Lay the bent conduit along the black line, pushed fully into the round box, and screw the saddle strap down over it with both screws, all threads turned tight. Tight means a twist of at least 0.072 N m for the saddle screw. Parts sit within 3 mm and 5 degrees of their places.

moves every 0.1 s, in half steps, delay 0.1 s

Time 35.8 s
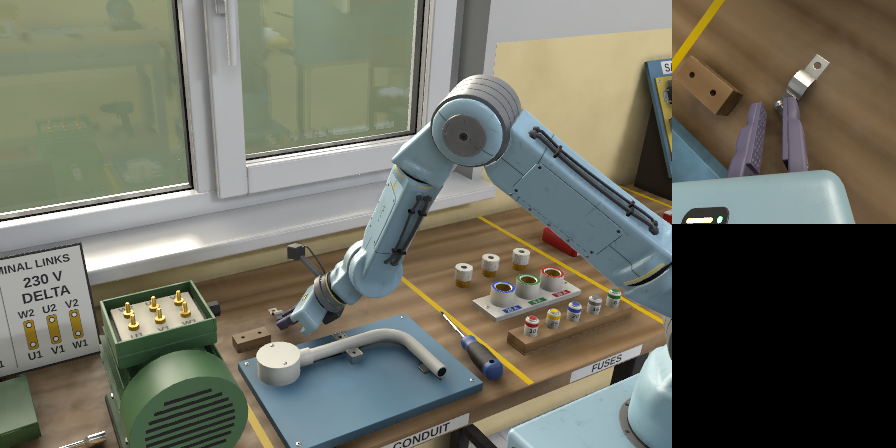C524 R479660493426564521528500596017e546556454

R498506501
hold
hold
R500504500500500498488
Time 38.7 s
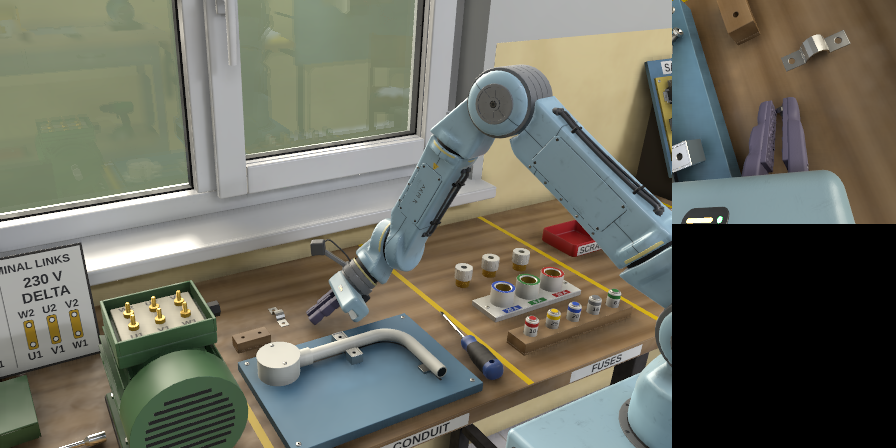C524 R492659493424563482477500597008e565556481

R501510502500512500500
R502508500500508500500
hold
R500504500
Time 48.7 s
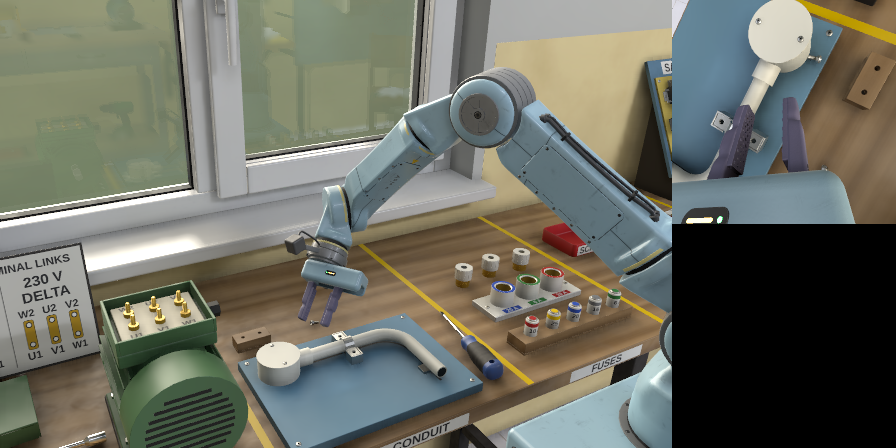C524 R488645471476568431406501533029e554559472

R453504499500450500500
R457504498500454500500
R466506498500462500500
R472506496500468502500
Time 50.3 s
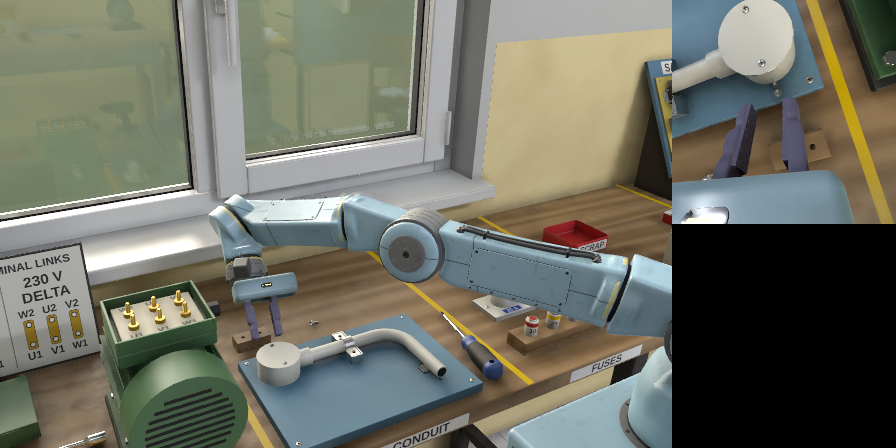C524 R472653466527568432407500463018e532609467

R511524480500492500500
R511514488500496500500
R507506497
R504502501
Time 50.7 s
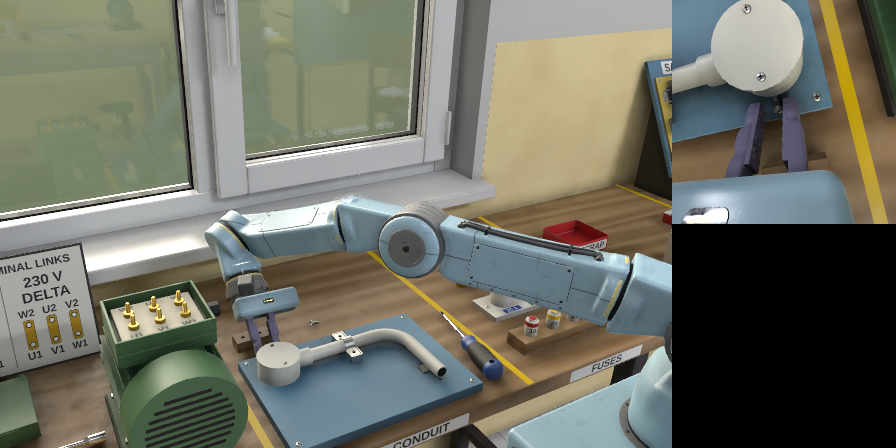C524 R474656463530568433409500459018e533604466

R502504500
hold
hold
hold
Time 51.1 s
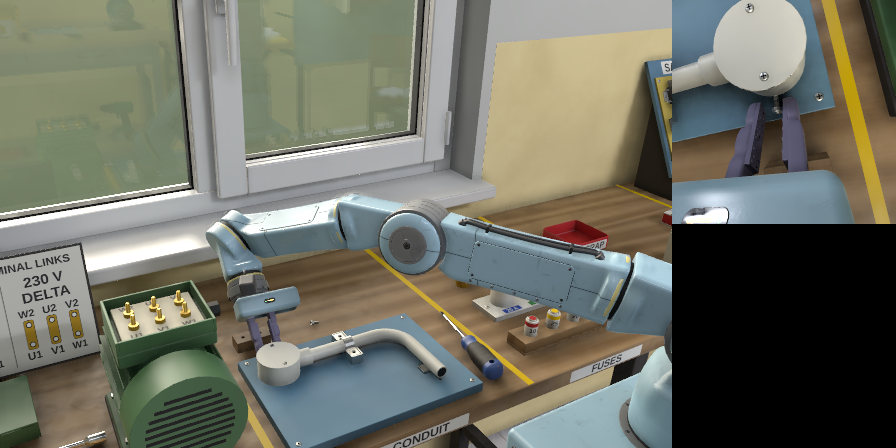C524 R475656463530568433409500459018e533603466

hold
hold
hold
hold
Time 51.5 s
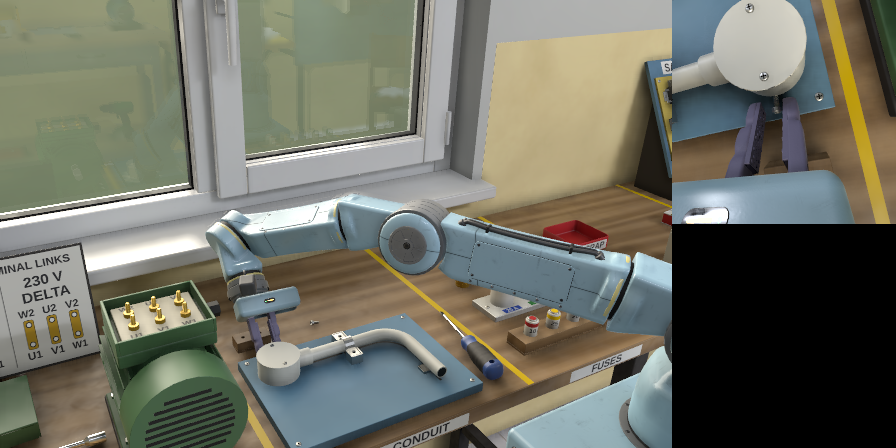C524 R475656463530568433409500459018e533603466

R504504501
hold
R504504501
hold
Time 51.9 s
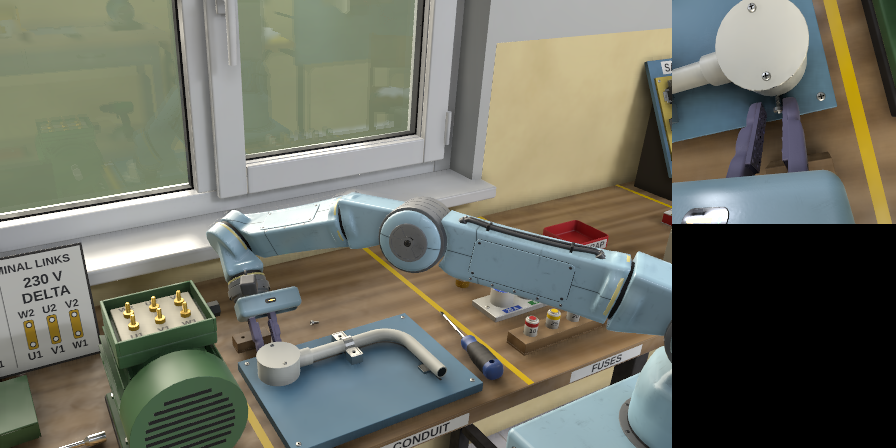C524 R475656463530568433409500459017e533602467

hold
hold
R502504499500500500488
hold
hold
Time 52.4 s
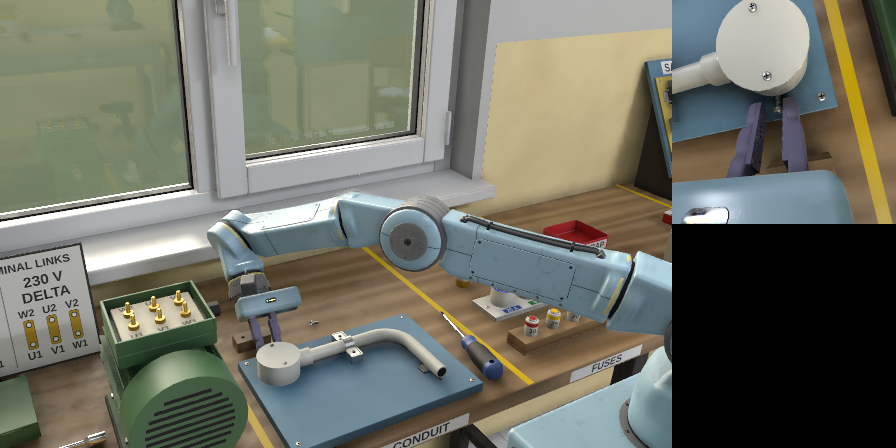C524 R476656463530568433409500459013e533601467

hold
hold
hold
R499494498
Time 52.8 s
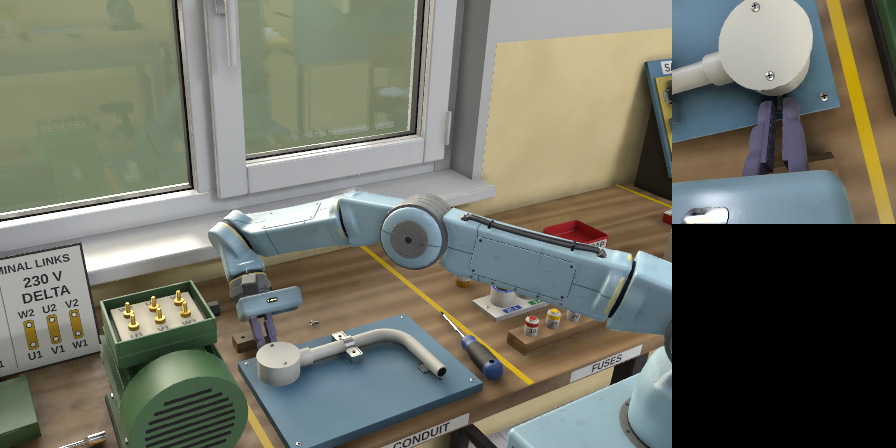C524 R476656463530568433409500459008e533601467

R499478498
R500450498502500500500
R506426499505496503500
R517418498513490507500
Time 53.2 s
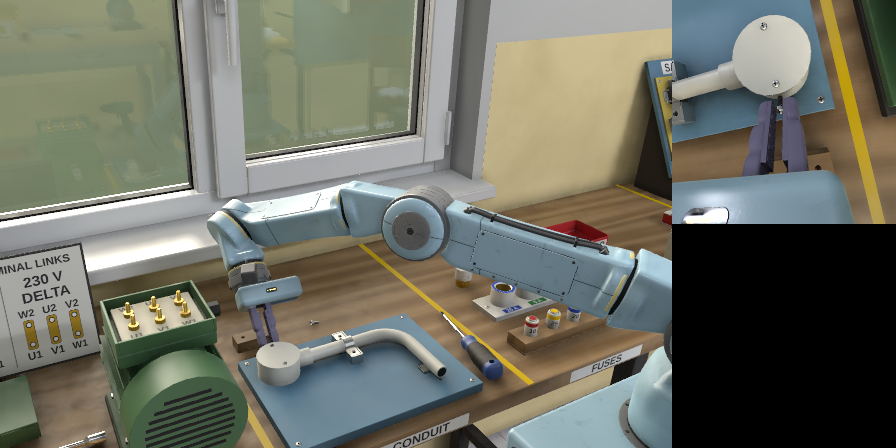C524 R476644463530571436410500457008e534593466

R529422499524484512500
R537432498531480515500
R543448500534474522500
R547464501535472525500
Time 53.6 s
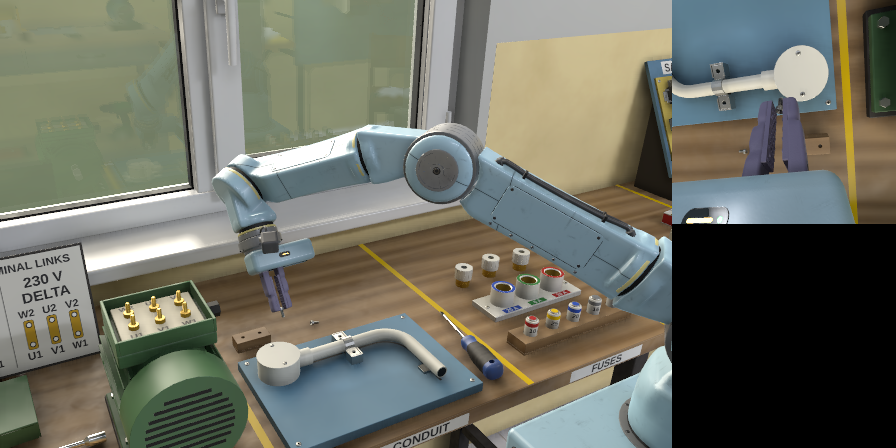C524 R484632463529585456417499444008e543565459

R549474501537472527500
R548482499538470531500
R547490501535470533500
R546498498533470534500
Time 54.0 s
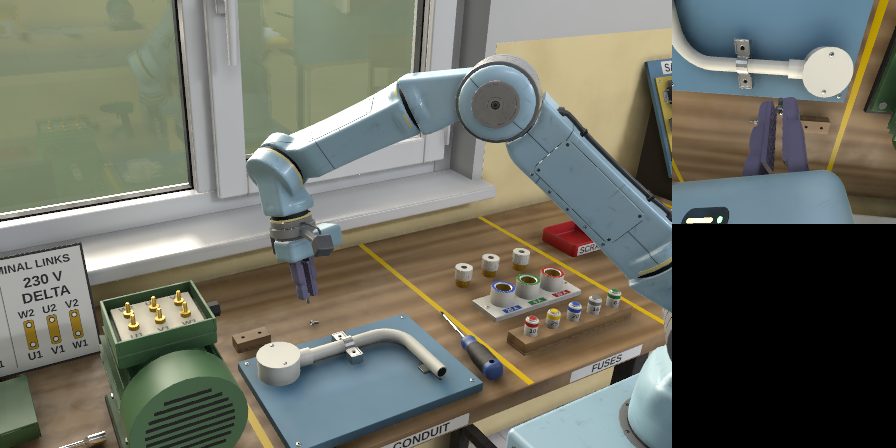C524 R494628462514598486431499427008e557542449

R544504498531470536500
R542508497528470537500
R540512497526472539500
R535520498522474538500
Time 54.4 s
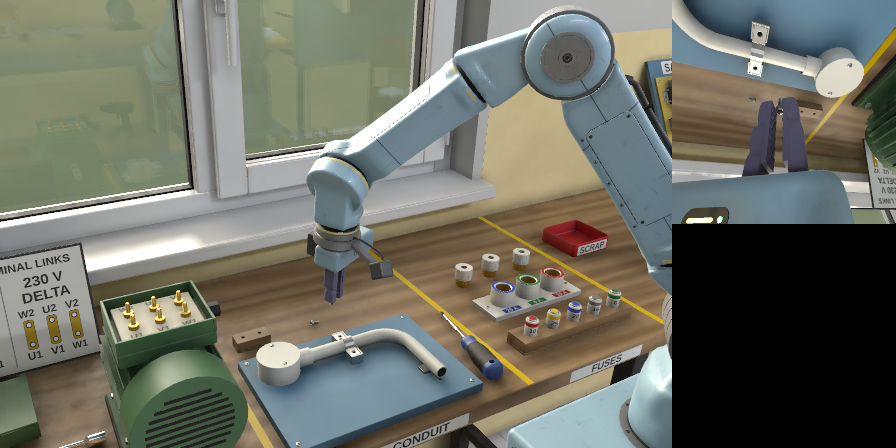C524 R504630462487599507449499414008e572529442

R531526497519474535500
R530534497517476535500
R523548497513480532500
R515564497510482527500
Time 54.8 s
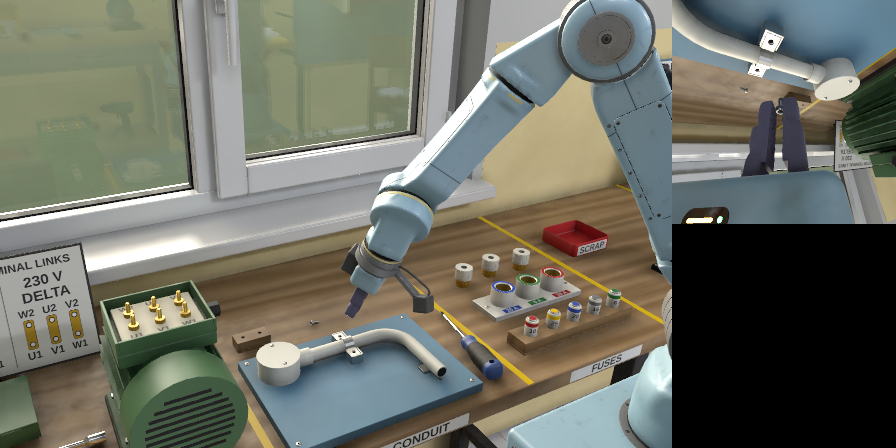C524 R510638461460591514465499406008e577526440

R506564499508488518500
R502550499504494509500
R498530500501498504500
hold
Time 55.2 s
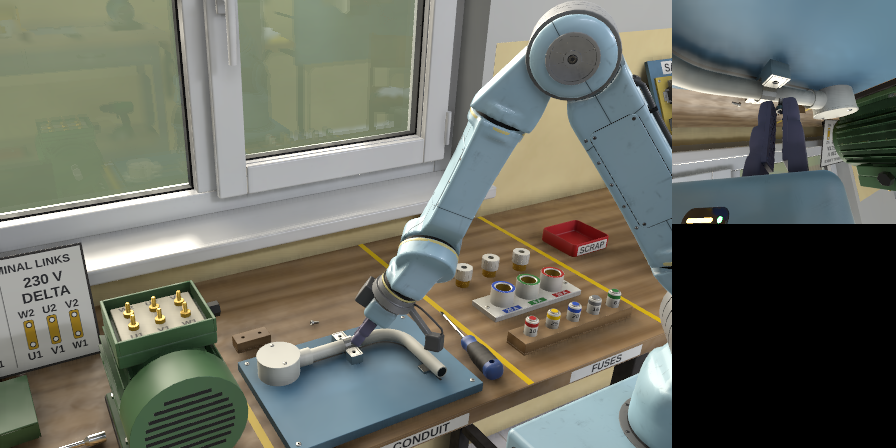C524 R511649461452586514471499404008e569531439

R500502500
hold
hold
R498500500499506494500
R498502501496520481500
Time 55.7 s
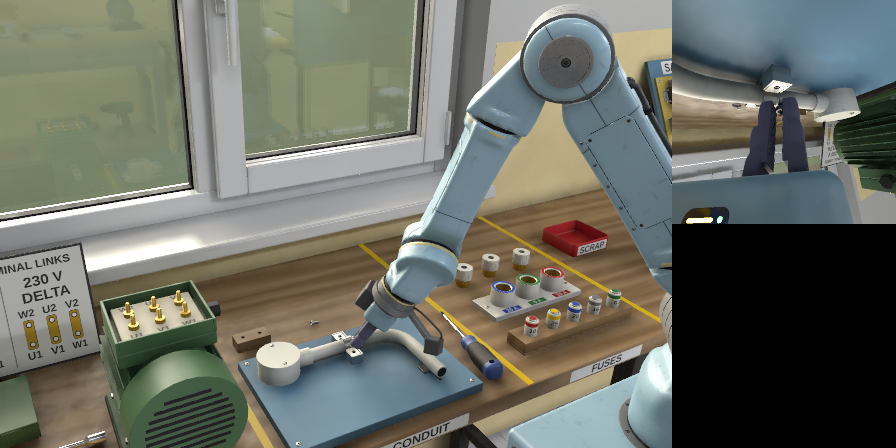C524 R511649461452587514470499405008e568531439

R498502501490532471500
R500502502486540464500
R500502500484544461500
R498502500487538468500
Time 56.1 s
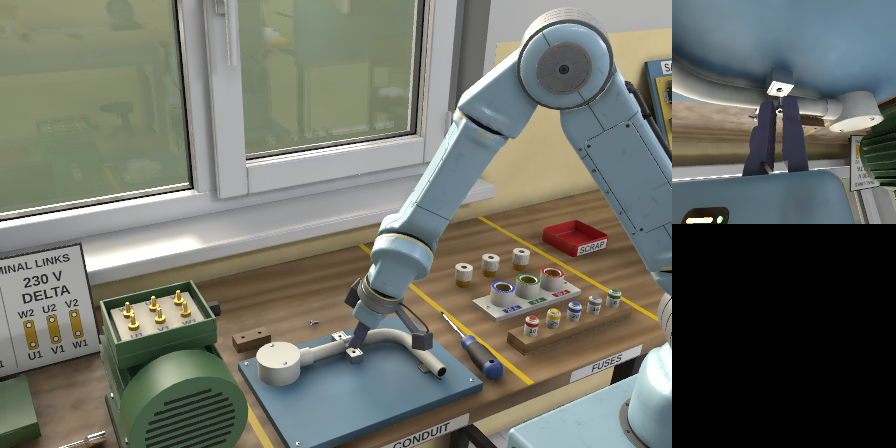C524 R511649461477596516447502415008e564533435

R499500498487528476500
R500500500493516488500
R500500500497506495500
hold
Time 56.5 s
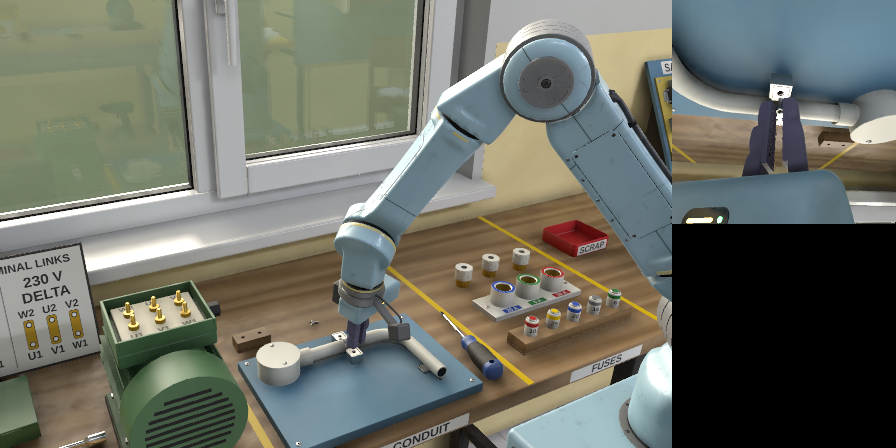C524 R511649461494599512433505426008e561535435

hold
R500506500502500499500
R500512502504502499500
R500512502
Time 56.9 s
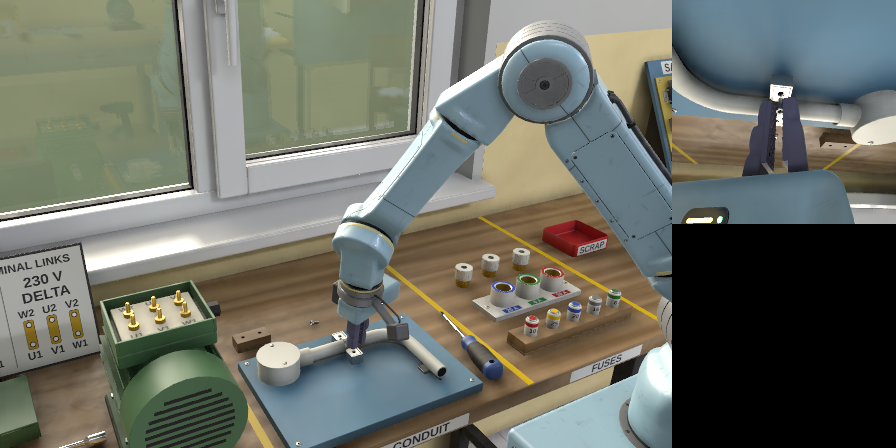C524 R511650461495599513433506426008e560536434

R500510500
R500510500
R500510500
hold
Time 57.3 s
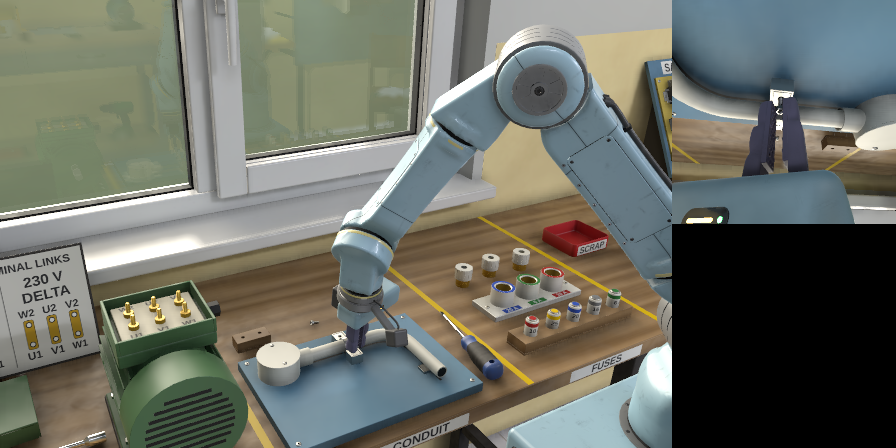C524 R511651461494599514432506427008e559537434

hold
R500506498
R500502498
R500500498
hold
R500500500
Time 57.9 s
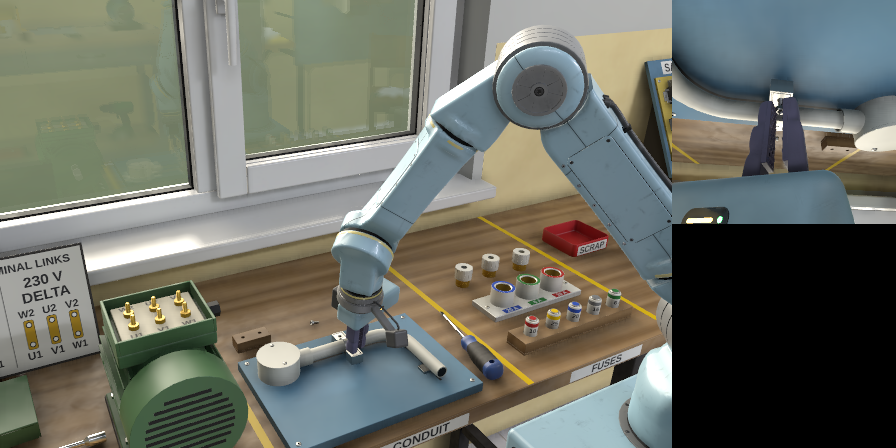C524 R511651461495599514433506426008e560537434

R500504498
R500508498
R500508500
hold
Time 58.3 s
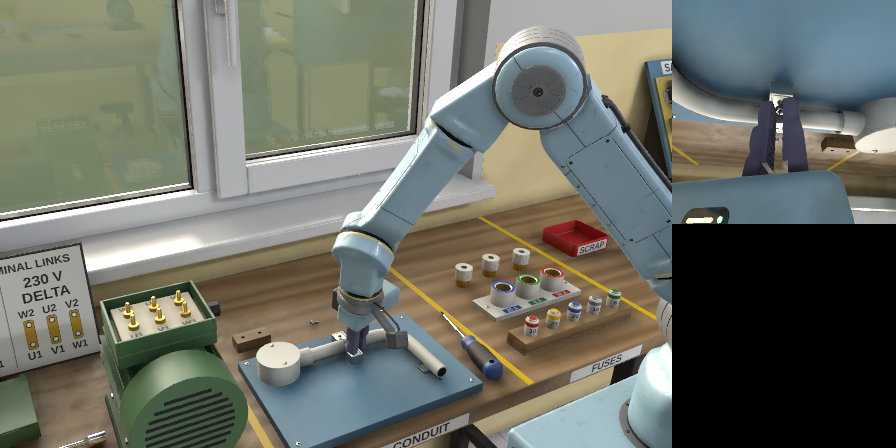C524 R511653461495599514433506426008e559537434

hold
hold
R498498500500500500504
hold
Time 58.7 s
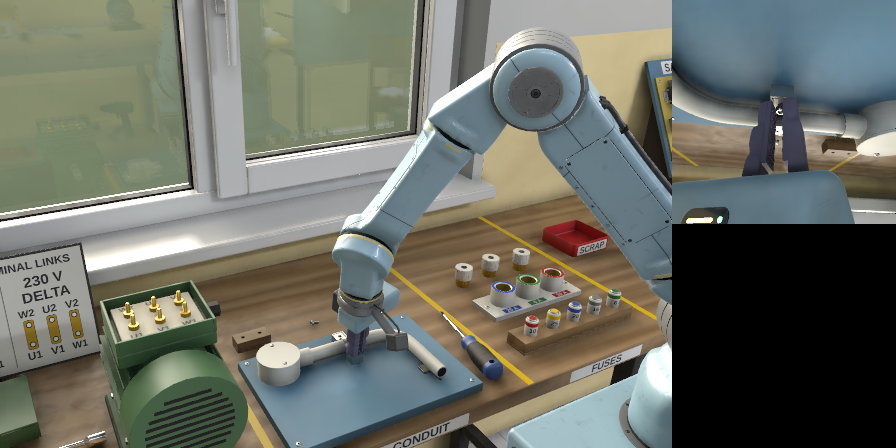C524 R511653461495599513432506426011e559537434

hold
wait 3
R500500500500500500506
R500496498
R499484498
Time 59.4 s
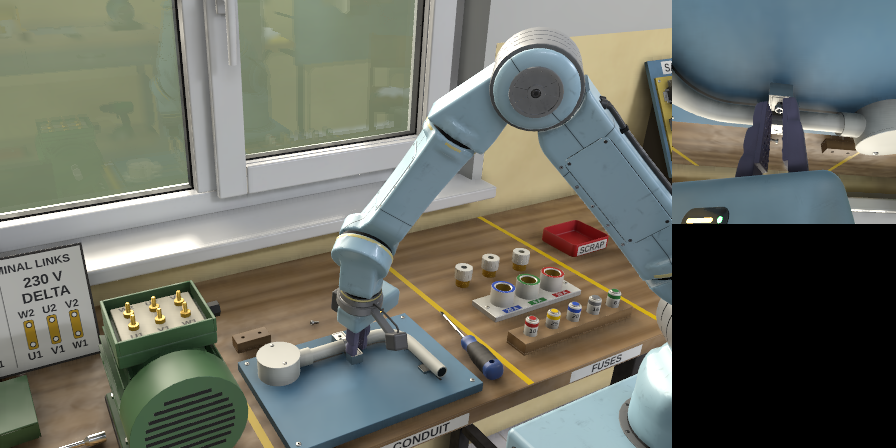C524 R511653461495599513433506426017e559537434

R498472501499496498500
R485472511491480488500
R472478522481464477500
R464488533477454468500
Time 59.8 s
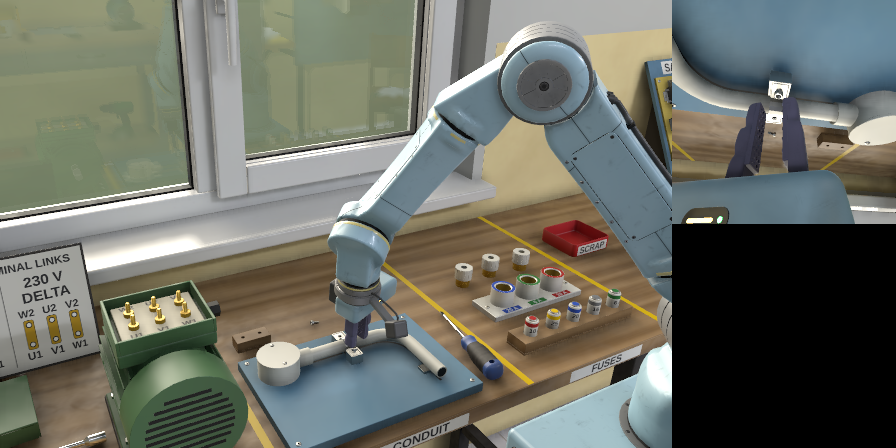C524 R507647463502600506444506417018e560537440

R461494534478448464500
R461496536482446461500
R462498538487446458500
R465502537490446457500
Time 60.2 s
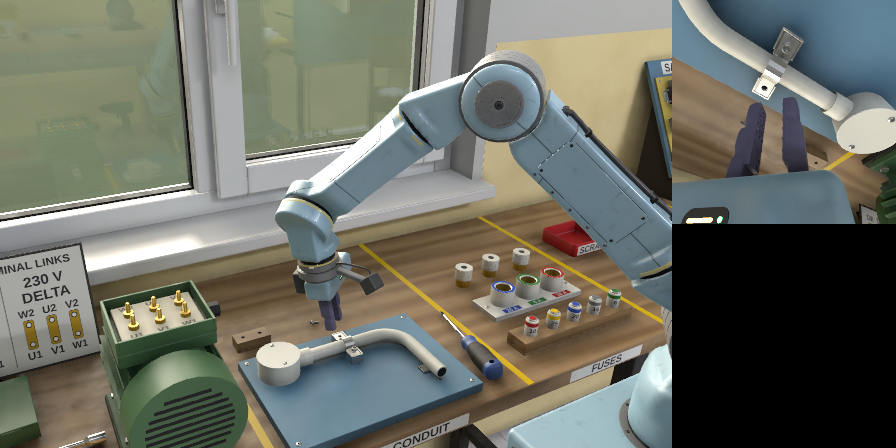C524 R499645471530595499482504402018e548552450

R464506541496446456500
R465508545500444457500
R466516548505442454500
R469528554511440453500
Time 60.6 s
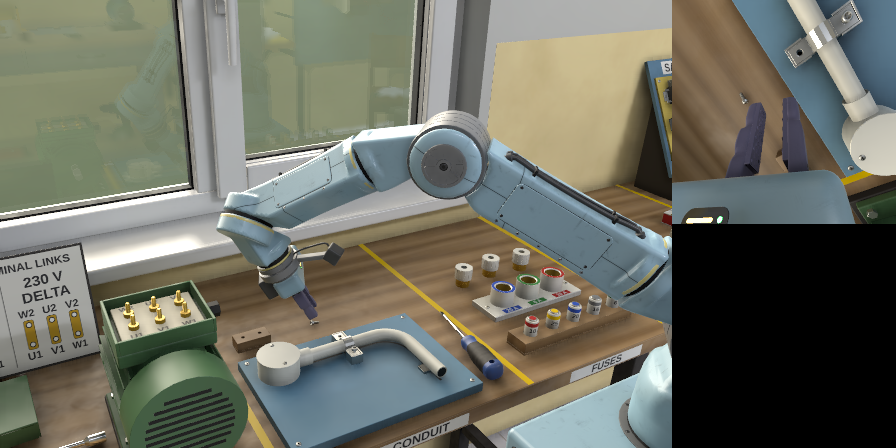C524 R492646480554583512520502402018e534576450

R477534544511452463500
R494532527507472479500
R503522513
R503510505502496499500
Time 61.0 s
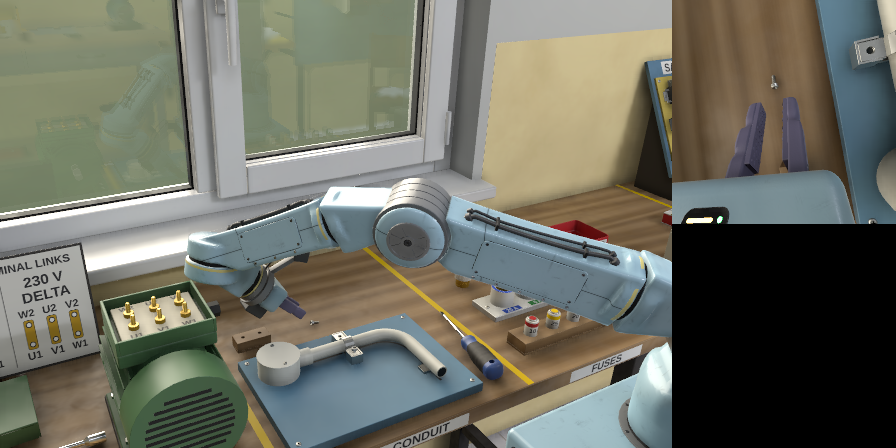C524 R489654488565569534547499412018e528590447

hold
hold
R507508504
R514516509
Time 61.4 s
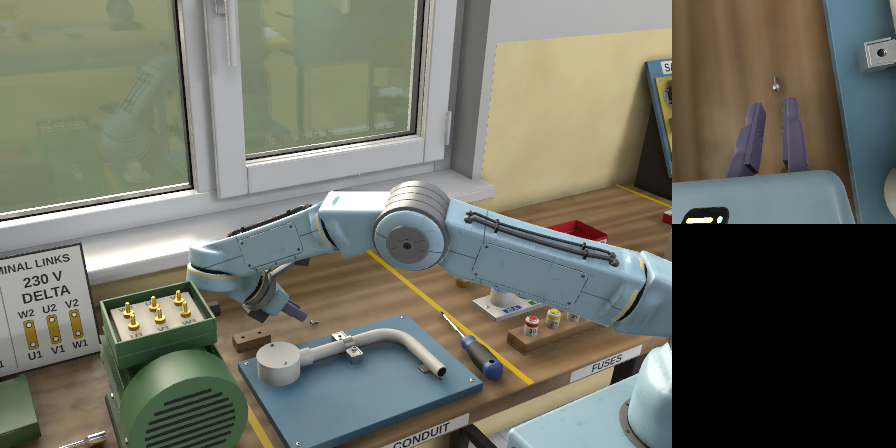C524 R489655489564568535548500412018e528589447

R518520512502502500500
R520522513
R516518512
R512514511
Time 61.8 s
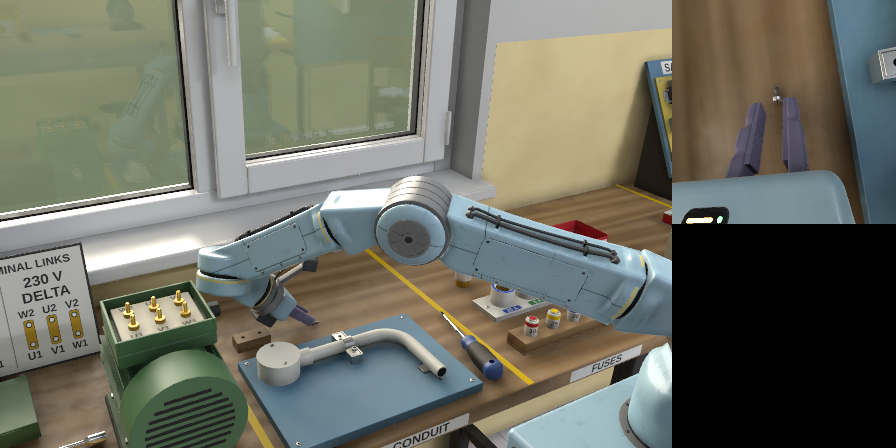C524 R493659491564568535547501412018e529588449

R506510508
R501506502
hold
hold
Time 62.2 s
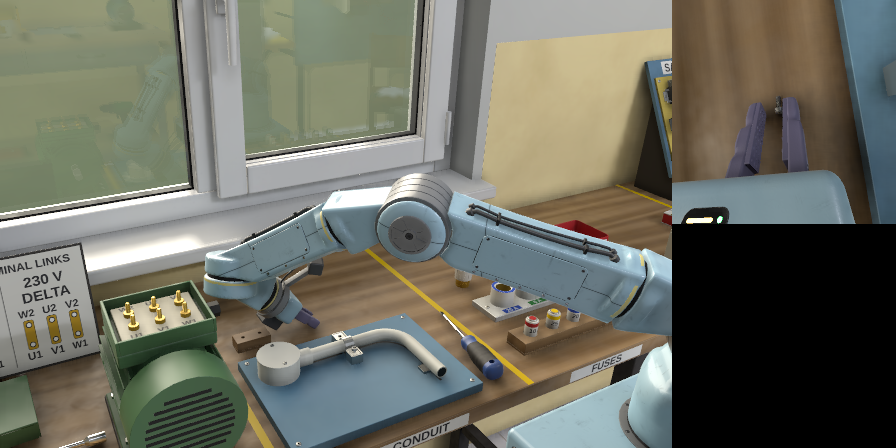C524 R494660492565568535547501412018e530588450

R498504500
R500506500
R500508500
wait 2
R498508500500500500488
hold
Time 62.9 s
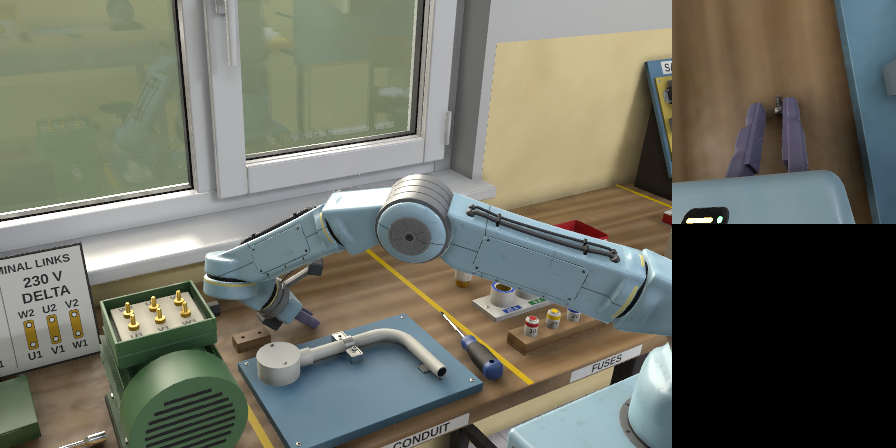C524 R494660492565568535547501412016e529589450

hold
hold
hold
hold
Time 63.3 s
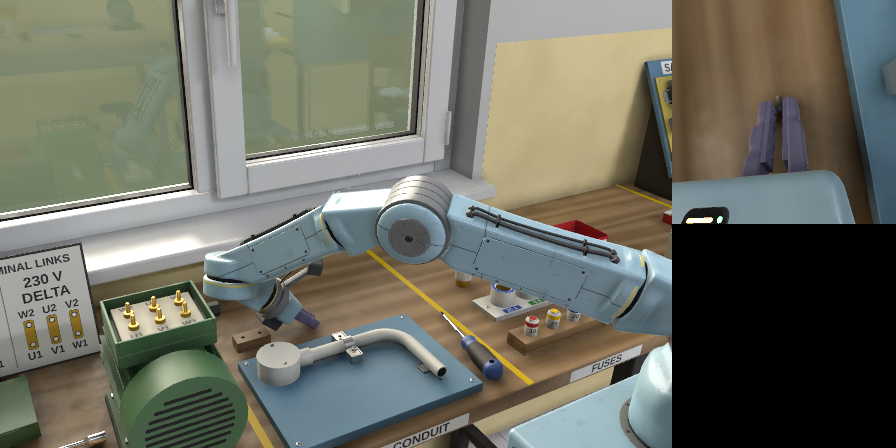C524 R494660492565567535547501412008e529589450

R500498500
R500482500
R502462499494496507500
R506448493490492518500
R513450489483488531500
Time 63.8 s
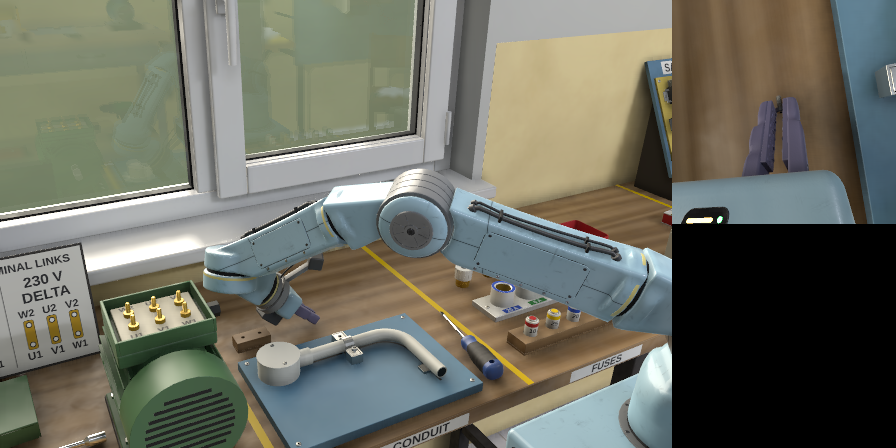C524 R495653491560573534550500413008e533579450

R516466483474482541500
R519480480469478546500
R518488475462476551500
R519490472457474552500
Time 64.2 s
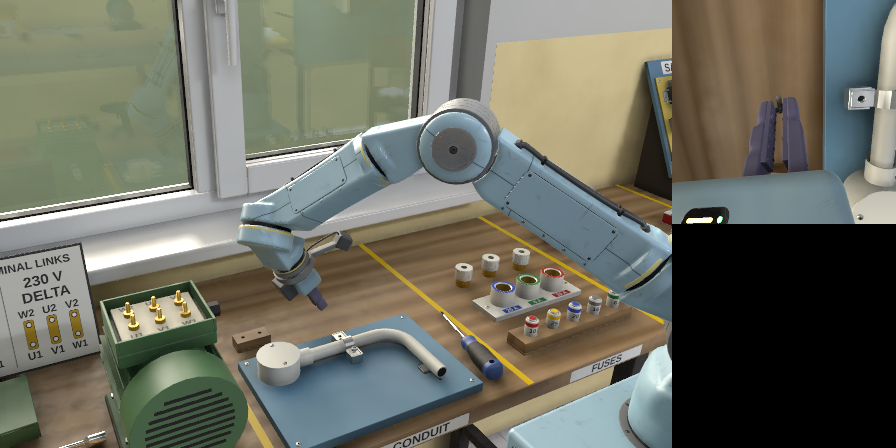C524 R499648487527594521562500422008e550554459

R521494470455474551500e596438563
R522498468452474548500e591456566
R522500468450474546500e582478572
R522502468449476544500e576500581
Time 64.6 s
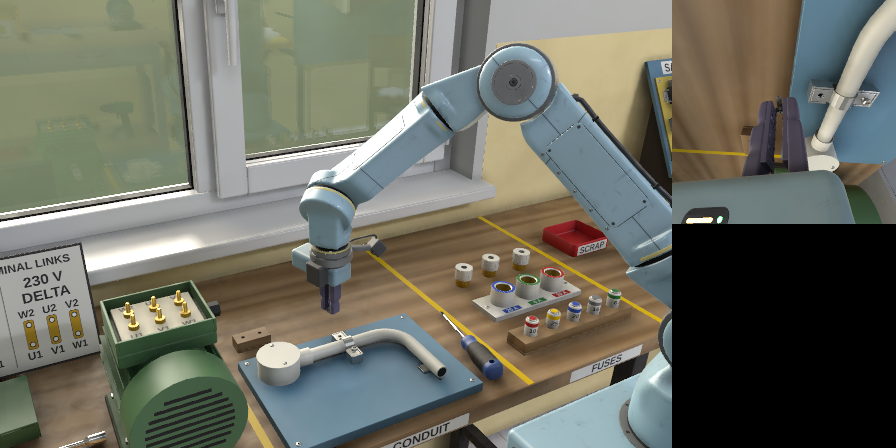C524 R503647479490599488576500435008e570544472

R520504468450478538500e566520585
R512510474461482528500e547532579
R505512481475488519500
R500508490488494509500
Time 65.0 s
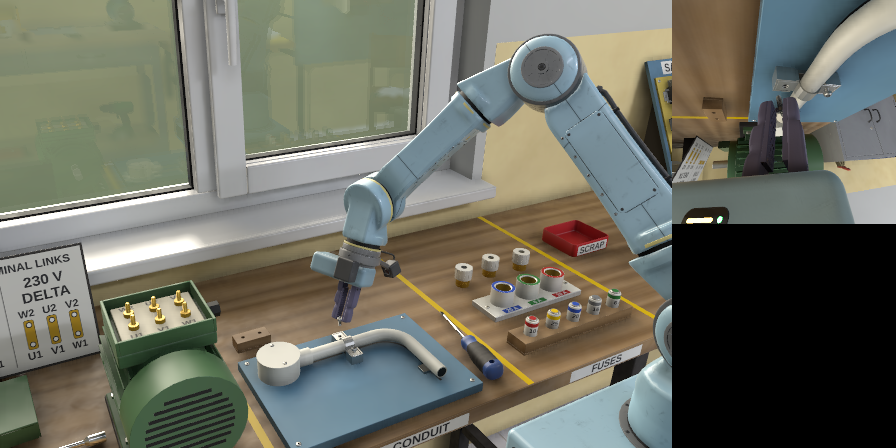C524 R506648474474588461584501445008e580549487

hold
hold
hold
R500506500495498495500
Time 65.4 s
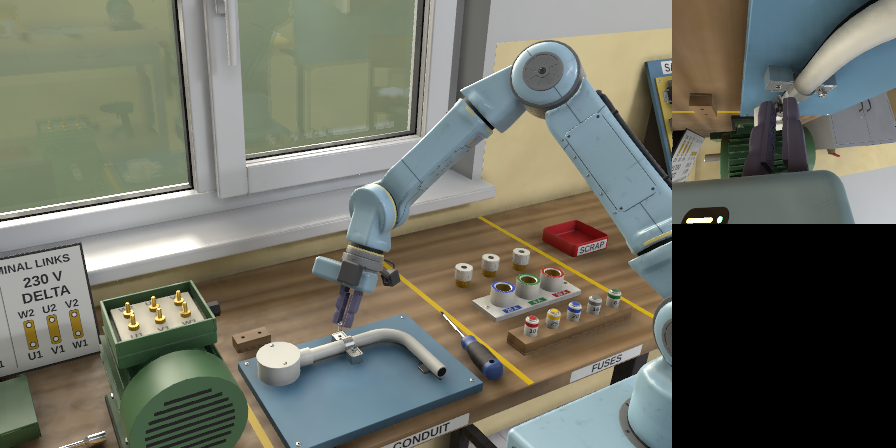C524 R506649473472586458584501446008e581550489

R499510498494494490500
R499512498496496493500
R499512498499498498500
R500512500
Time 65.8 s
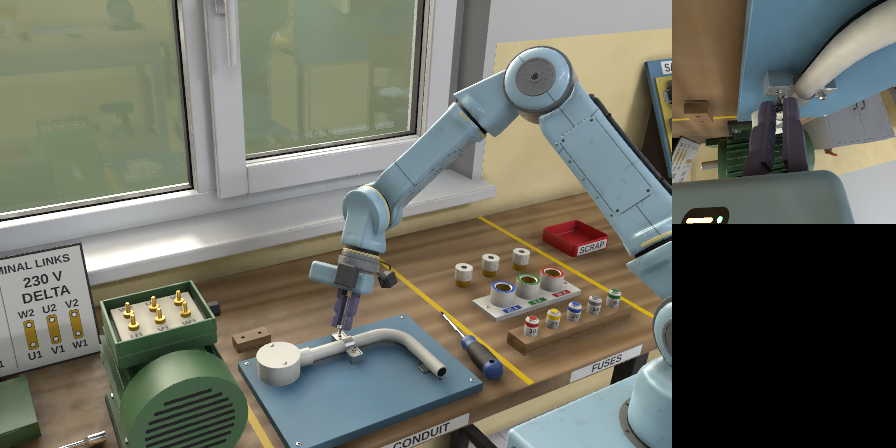C524 R506651472477586455586496449008e578553490

R500510500
hold
hold
hold
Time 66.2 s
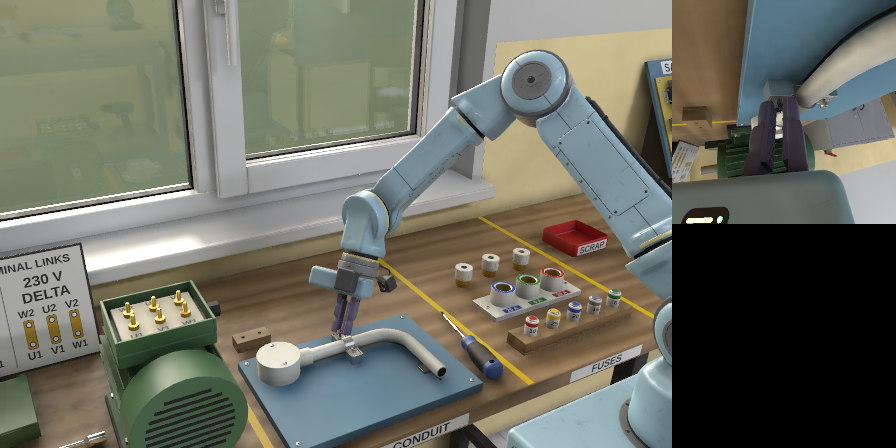C524 R506652472477586455586496449008e578553490

R500500500500500500504
hold
hold
hold
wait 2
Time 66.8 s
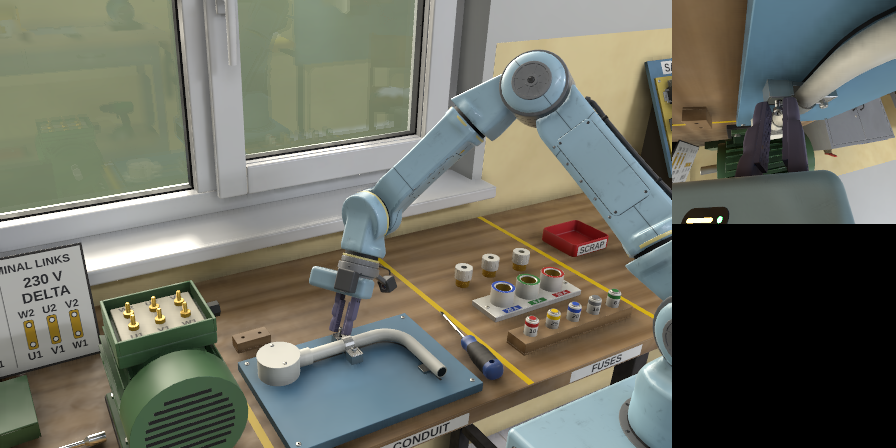C524 R506652472477586455586496449012e578553490

R503500503500500500504
R505502505
R504502507
R504502507
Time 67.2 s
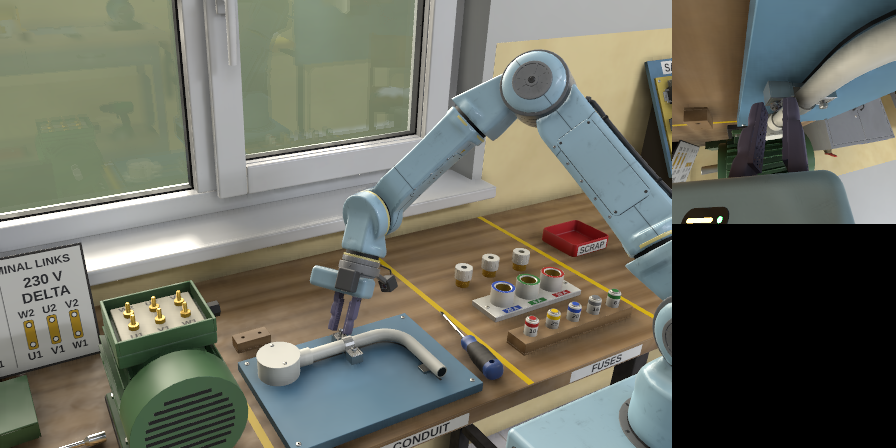C524 R507652473477586455586496449016e578553491

hold
hold
hold
R499502498
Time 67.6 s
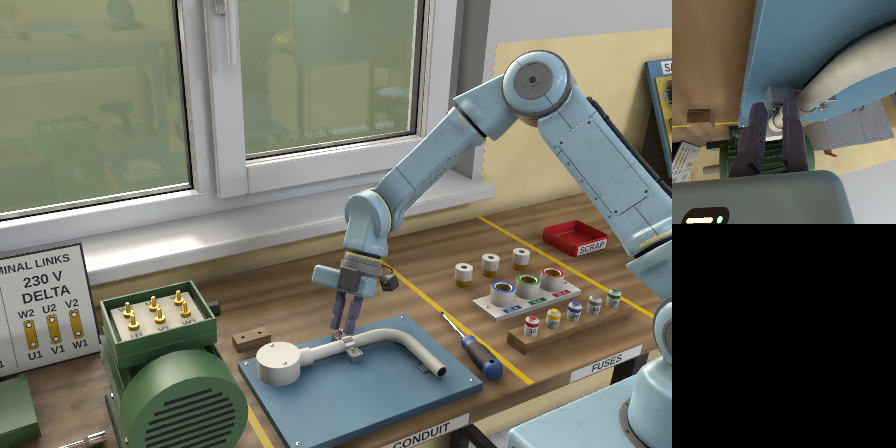C524 R507652474477586455586496449016e579554491

hold
R499502498
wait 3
R500498500
R499496498
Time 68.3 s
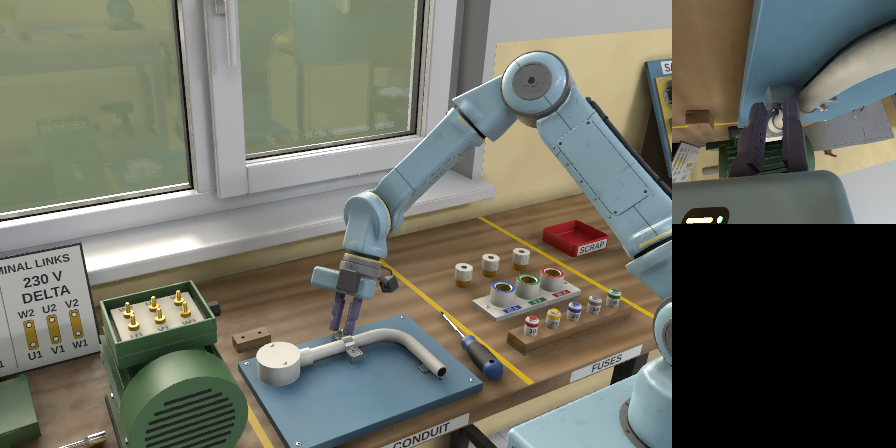C524 R507653473477586454586496449016e578554491

hold
hold
hold
R500500500500500500490
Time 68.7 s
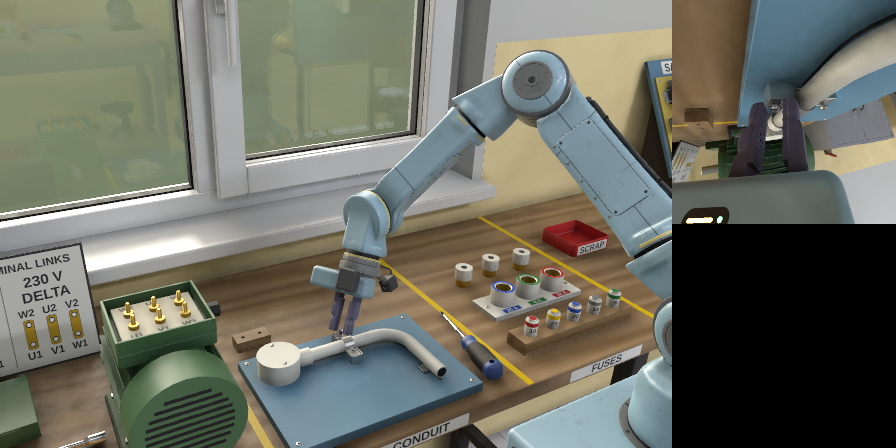C524 R507652473477586454586496449016e578553491

hold
hold
hold
R502500499
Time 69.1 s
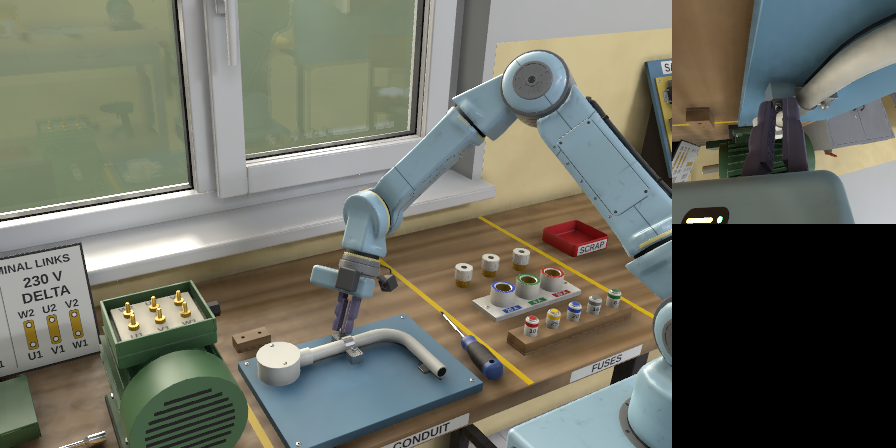C524 R506652473477586455586496449008e578553491

hold
hold
hold
hold
R502496499500498498500
